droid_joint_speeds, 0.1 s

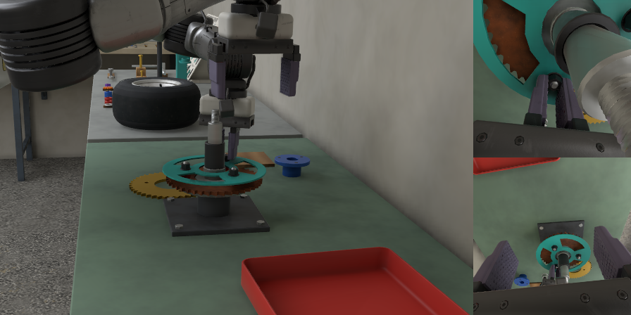R joints 81 58 -67 104 89 -106 -58, 505 -334 272, 0 0 -100, -97 -23 0, 94. L joints 78 7 -90 88 79 -84 -23, 481 -80 109, -2 -7 -100, -97 25 0, 14. Torso joints 372. Base. Camera 419 -1238 418, 7 96 -27, 100 -6 3

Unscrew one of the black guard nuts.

[0.00, 0.00, 0.00, 0.00, 0.00, 0.00, 0.00, 0.00, -0.12, -0.02, 0.12, 0.12, -0.27, -0.13, 2.18, 0.93, 0.000, 0.000, 0.000, 0.00]
